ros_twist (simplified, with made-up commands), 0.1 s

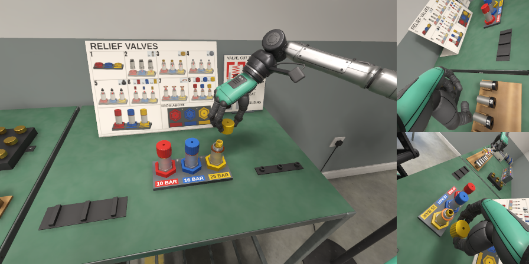R 506 -279 124, 0 0 -100, 0 100 0, 30, tips 15 23 124, 23 69 125, 6 68 125, -10 42 56, -22 42 51. L 521 361 152, 0 0 -100, -51 86 0, 13, tips 17 -27 107, 17 -67 108, 6 -43 74, -10 -41 66, -22 -40 59. Base. Head -22 31. Camera 150 -34 433, 71 -32 -63, -37 -93 6

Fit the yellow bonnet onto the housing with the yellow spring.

right_twist: {linear: {x: -0.071, y: 0.094, z: 0.045}, angular: {x: 0.01, y: 0.01, z: 0.63}}
right_gripper: {position: 0.015}
right_thumb: {thumb_x: 0.000, thumb_y: 0.000, thumb_z: 0.000}
right_index: {index_x: 0.000, index_y: 0.000, index_z: 0.000}
right_middle: {middle_x: 0.000, middle_y: 0.000, middle_z: 0.000}
right_ring: {ring_x: 0.000, ring_y: 0.000, ring_z: 0.000}
right_little: {little_x: 0.000, little_y: 0.000, little_z: 0.000}
left_twist: {linear: {x: 0.000, y: 0.000, z: 0.000}, angular: {x: 0.00, y: 0.00, z: 0.00}}
left_gripper: {position: 0.013}
left_thumb: {thumb_x: 0.000, thumb_y: 0.000, thumb_z: 0.000}
left_index: {index_x: 0.000, index_y: 0.000, index_z: 0.000}
left_middle: {middle_x: 0.000, middle_y: 0.000, middle_z: 0.000}
left_ring: {ring_x: 0.000, ring_y: 0.000, ring_z: 0.000}
left_little: {little_x: 0.000, little_y: 0.000, little_z: 0.000}
cmd_vel: {linear: {x: 0.000, y: 0.000}, angular: {z: 0.00}}
head: {pan: 0.00, tilt: 0.00}
